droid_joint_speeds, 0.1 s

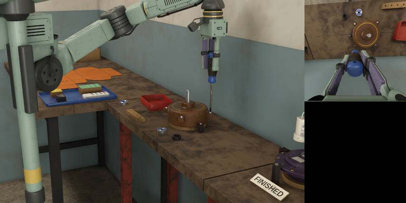R joints -10 108 74 79 74 107 130, 691 -300 1020, 1 -2 -100, 42 91 -2, 31. Torso joints 603. Base. Camera -400 -1068 1282, 69 66 -28, 69 -72 0

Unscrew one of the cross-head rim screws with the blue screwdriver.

[-0.02, 0.14, 0.16, 0.03, -0.12, -0.12, -1.92, 0.82, -0.002, 0.000, 0.000, 0.00]
